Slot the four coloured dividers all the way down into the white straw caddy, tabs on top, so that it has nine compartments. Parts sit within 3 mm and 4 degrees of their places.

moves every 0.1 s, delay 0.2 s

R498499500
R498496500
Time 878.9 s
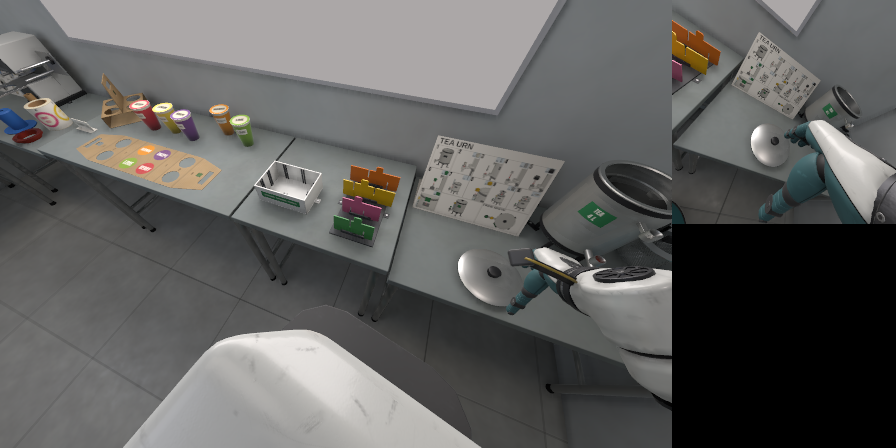C555 R586610294500600500553500585096t515488623i521606624m504606625r487607622l472604602e600499229 E533554

R499489500e502492497
R499482501e501485498
R499479501e502482500
R498487500e503489500
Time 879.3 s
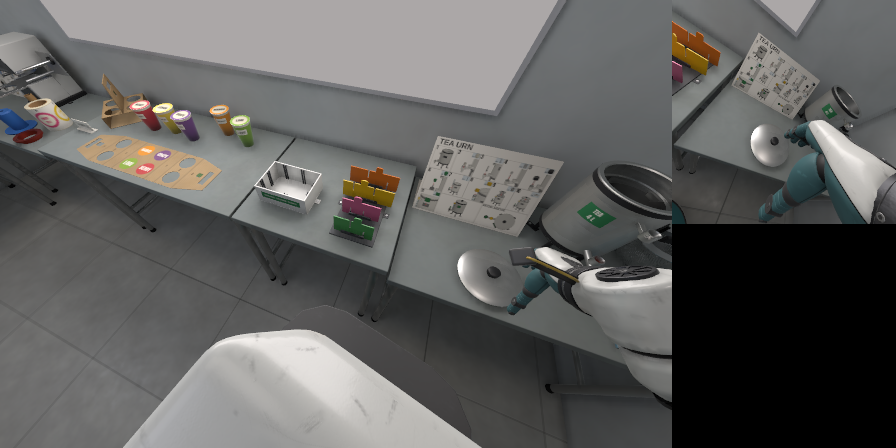C555 R586609294500600500553500585096t515488623i521606624m504606625r487607622l472604602e599500229 E533555

Re503497498
hold
hold
hold
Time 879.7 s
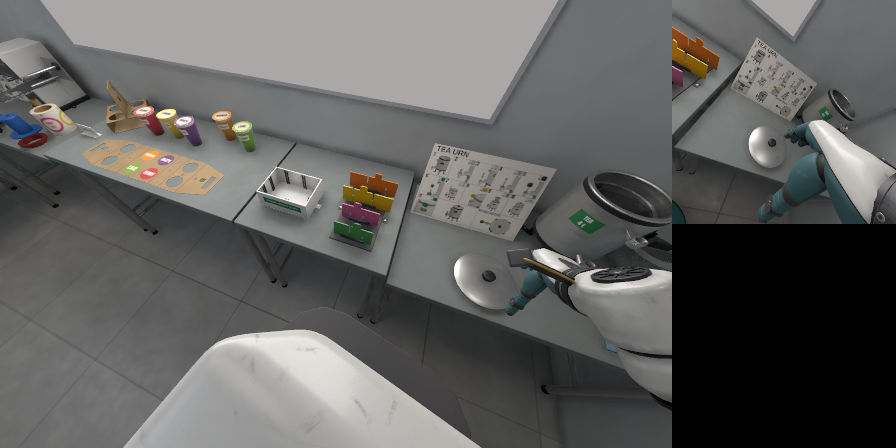C554 R586610294500600500553500585096t515488623i521606624m504606625r487607622l472604602e600499230 E533554

hold
hold
Rr500499500
Ri501500500m501500500r500482501l500495503
Ri502500500r501452490l503467506
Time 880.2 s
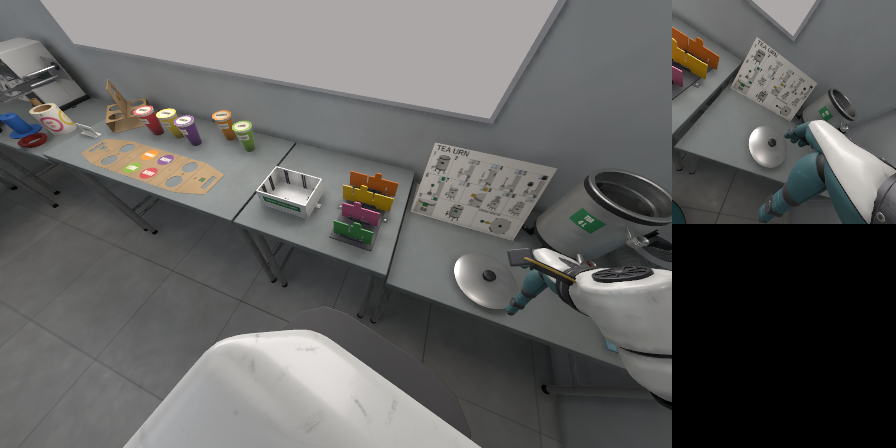C555 R586610294500600500553500585096t515488623i521606624m504606625r487607622l472604602e600499230 E533554

Ri502500500m502500500r502438461l507440489
Rr502456449l507443460
Rl502471455
Rr501498481
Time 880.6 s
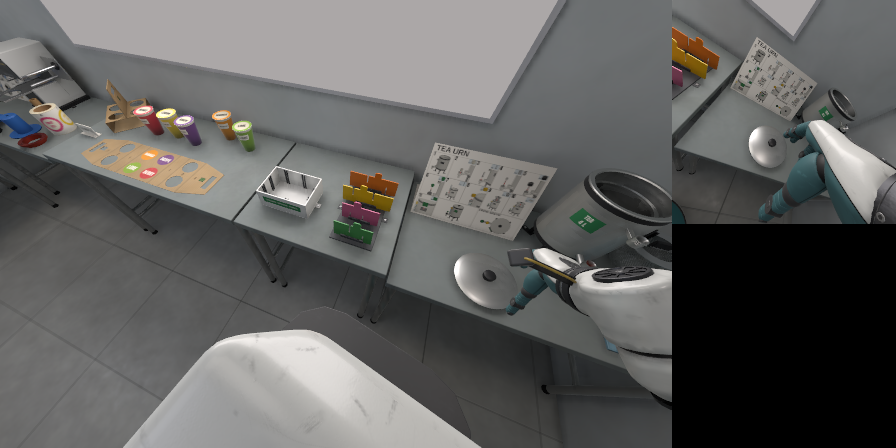C555 R586610294500600500553500585096t515488623i523605624m506606625r489547598l477555601e600499230 E533554

Rl500501489
Rr500500495l501500495
B501501504
B503502512
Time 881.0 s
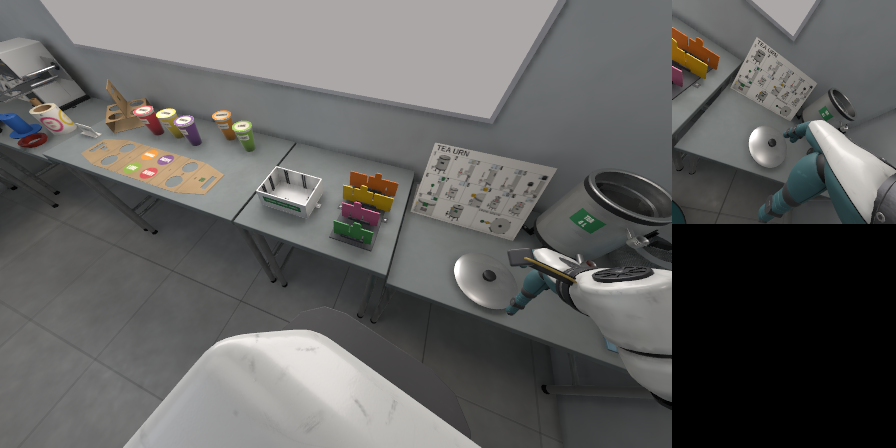C555 R586610294500600500553500585096t515488623i523606624m506606625r490540568l478539562e600499230 E533554

B505503521
B507504529
B510506537
B512507546
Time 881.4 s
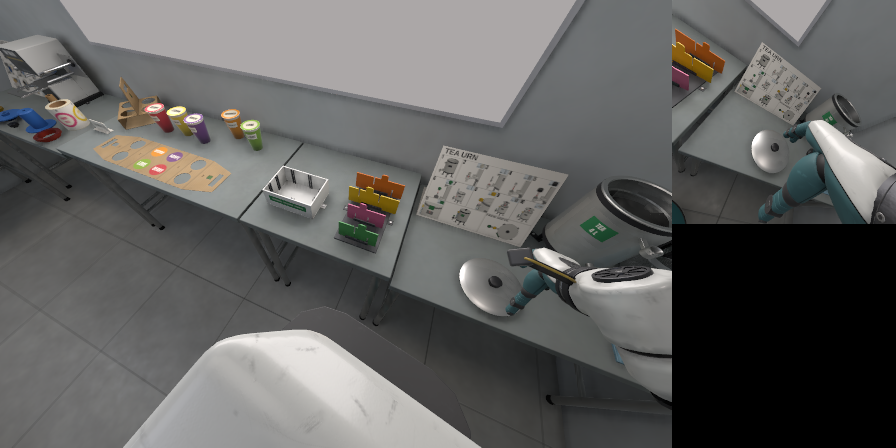C554 R586610294500600500553500585096t515488623i523606624m506606625r490540566l479539559e600499229 E533554

B513508554
B514510559
B516511565
B517511570
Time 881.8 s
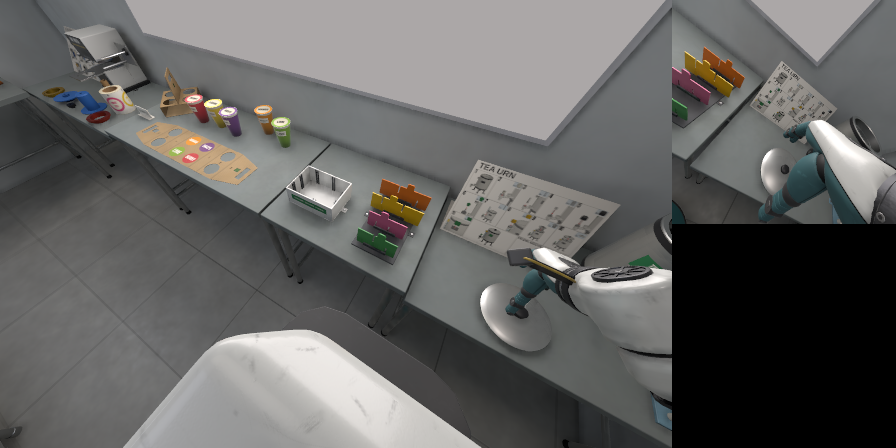C554 R586610294500600500553500585096t515488623i523606624m506606625r490540566l479539559e599499227 E533554

B518512574
B519513578
B519513579
R498499501 B519513581
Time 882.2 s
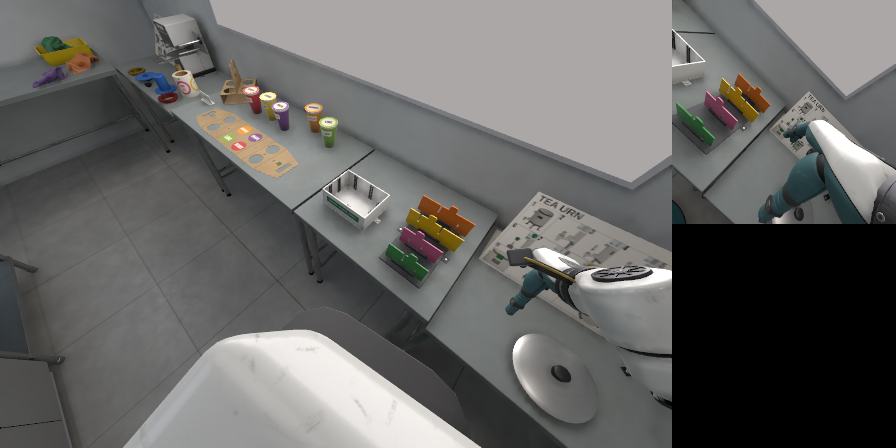C554 R586610294500600500553500585096t515488623i523606624m506606625r490540566l479539559e599499226 E533554

B519514581
B519514581
B519513580
B519512577
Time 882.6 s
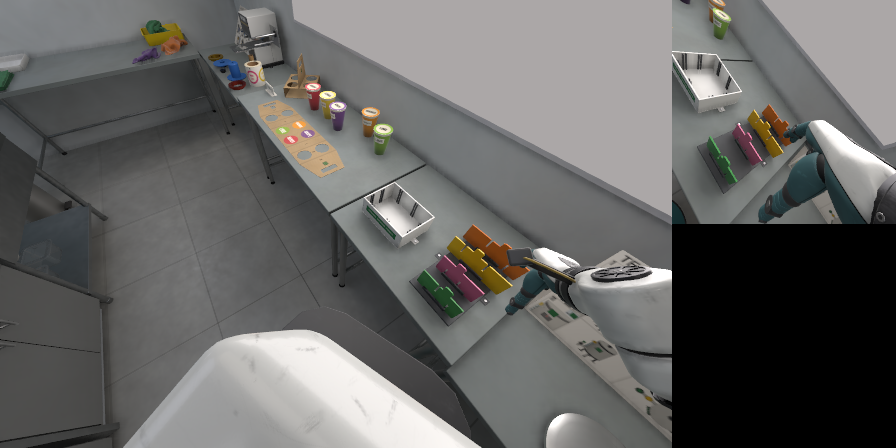C554 R586610294500600500553500585096t515488623i523606624m506606625r490540566l479539559e599499226 E533554

B518511572
B516511567
B514510561
B513509555
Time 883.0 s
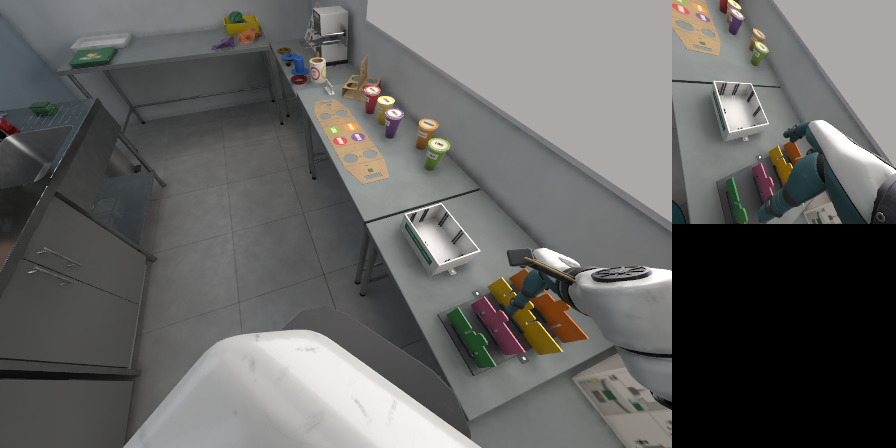C555 R586610294500600500553500585096t515488623i523606624m506606625r490540566l479539559e599499226 E533554

B512507548
B510506540
B508505532
B506504524
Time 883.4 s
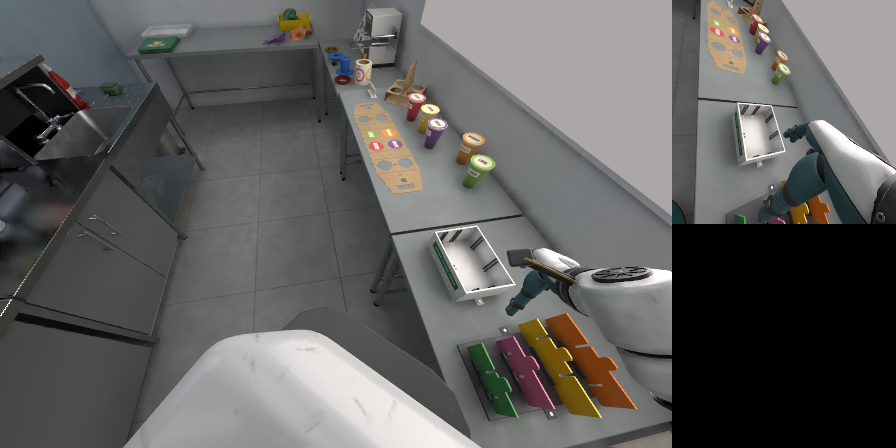C555 R586610294500600500553500585096t515488623i523606624m506606625r490540566l479539559e600499227 E533554

B504502515
hold
hold
hold
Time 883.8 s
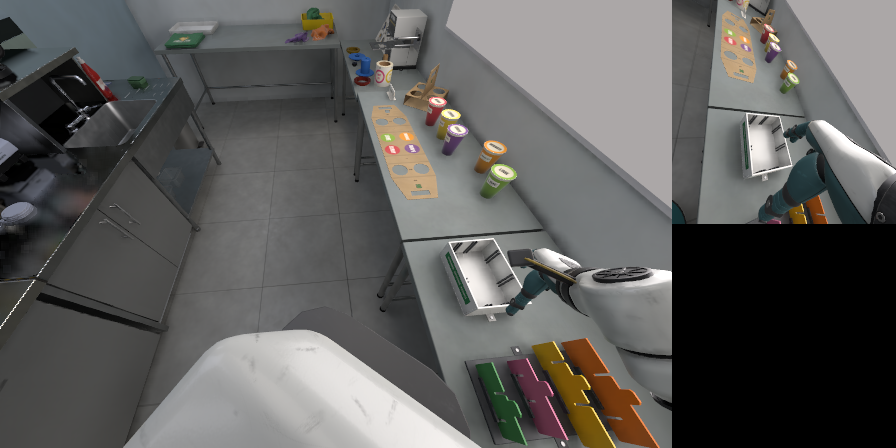C555 R586610294500600500553500585096t515488623i523606624m506606625r490540566l479539559e600499228 E533554

B500500500 E493500
E473498
E442497
E409495
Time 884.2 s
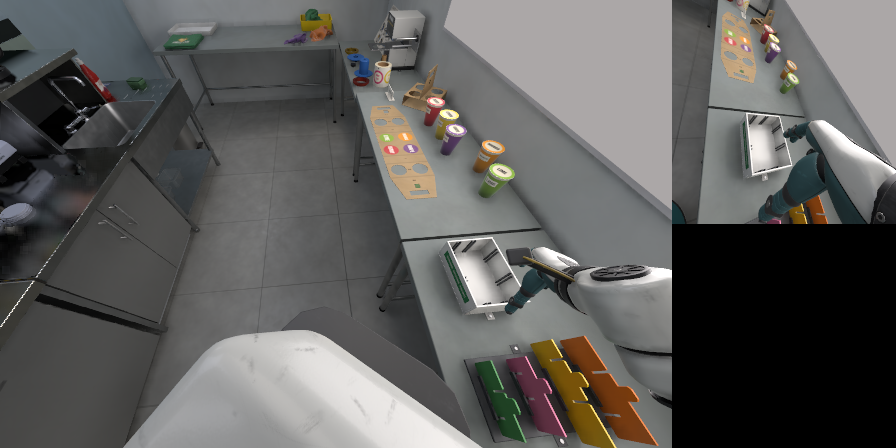C554 R585610296500600500552500585096t515488623i523606624m506606625r490540566l479539559e600499232 E532554

E381493
E362492
E353491
E356491
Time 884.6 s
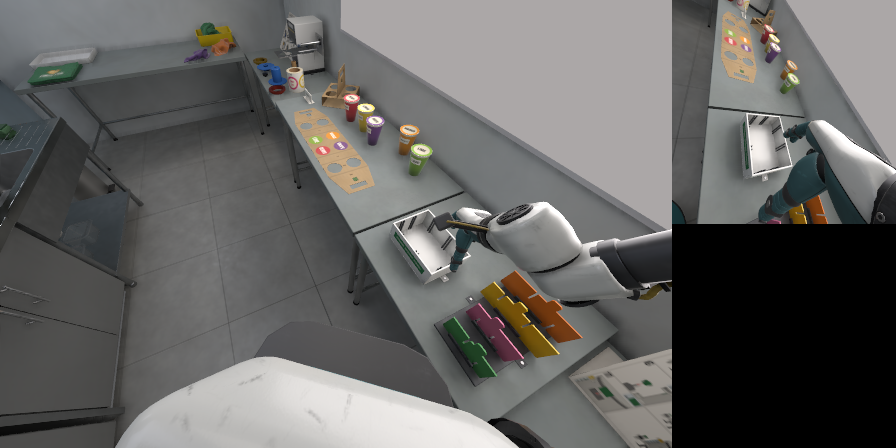C553 R555610325500600500515500599096t515488623i523606624m506606625r490540566l479539559e593499271 E509553

E372492
E399494
E434496
hold
